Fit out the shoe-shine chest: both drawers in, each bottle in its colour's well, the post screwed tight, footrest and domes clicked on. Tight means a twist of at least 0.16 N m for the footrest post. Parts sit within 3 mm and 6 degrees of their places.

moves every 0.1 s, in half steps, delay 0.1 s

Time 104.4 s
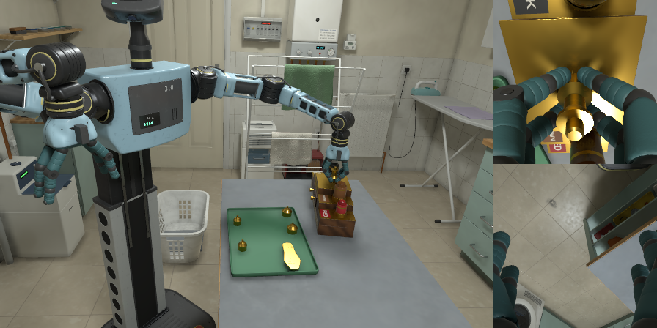C524 R421580399500600500561500579111t519434631i519566631m481566631r481434631e348537418 L587644544500600500594500465004t519509630i519489631m481490630r481511630e525572585

L498498501500652500500
L498498501500652500500
L498498501500652500500e503494497
L498498501498646501500
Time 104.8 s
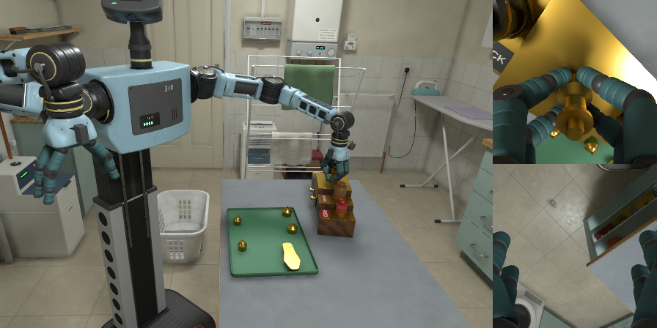C524 R421580399500600500561500579111t519434631i519566631m481566631r481434631e348537418 L587644544500600500539500408004t519509630i519489631m481490630r481510630e525572585

L498498501498622501500
L498498501498596501500
L497498499499574498500
L497496499499564498500t499494498i500511496m500508497r500491497
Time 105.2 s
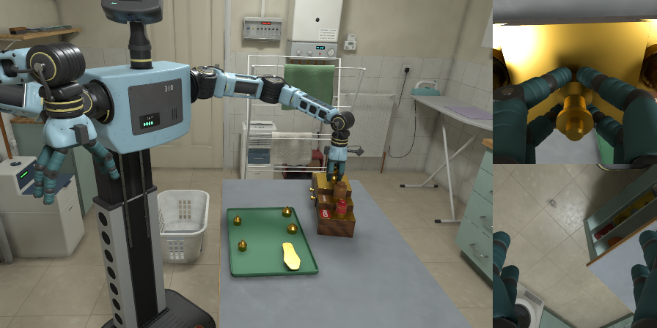C524 R421580399500600500561500579111t519434631i519566631m481566631r481434631e348537418 L587644544500600500475500403004t519509630i519489631m481490630r481510630e525571585

L497498499500560500500t499496498i500509496m500506497r500493497
L497498499500560500500
L497498499500558500500t499495498
L498498501500558500500i500510496m500507497r500492497
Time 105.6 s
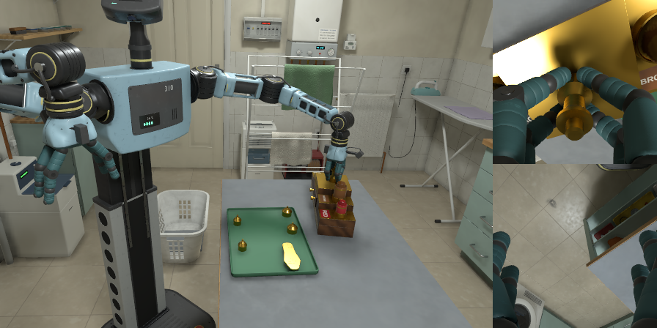C524 R421580400500600500561500579111t519434631i519566631m481566631r481434631e348537418 L587644544500600500444500417004t519509630i519489631m481490630r481511630e525571585

L498496501500558500500t499494498i500512495m500509497r500491496
L497496499500558500500t499494498i500513495r500490496
L497496499500548500500i500513494m500510496r500489495
L497496499500536500500
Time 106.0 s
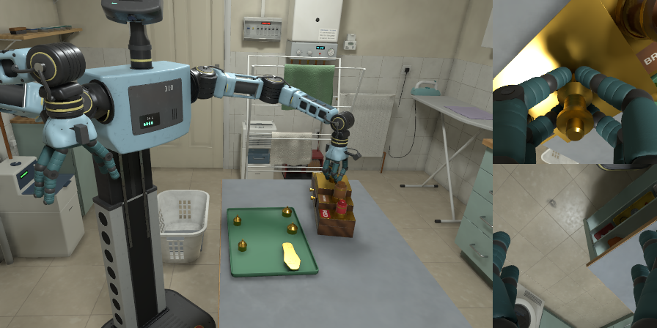C524 R421580399500600500561500579111t519434631i519566631m481566631r481434631e348537418 L587644544500600500424500435002t520507630i519489631m481491630r481511630e525571585

L497496499500526500500
L497496499500522500500
L497498499500498500500
hold
